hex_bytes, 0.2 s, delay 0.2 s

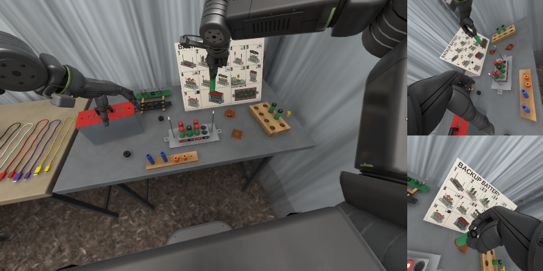R 32 265 468, 0 100 0, 16 0 99, 13, tips 13 26 104, 20 52 105, 4 52 105, -9 36 47, -18 36 43. L -234 280 296, 0 100 0, -56 0 -83, 81, tips 13 10 103, 18 -89 104, 3 -90 105, -11 -90 102, -24 -88 86. Base. Camera 507, 0 80 61, 100 0 0

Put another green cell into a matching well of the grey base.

7E46899667FC7FC8A6FF9800800800800800800800800800800800800800800800800800800800800800000800800800800800800800800800800800800800800800800800800
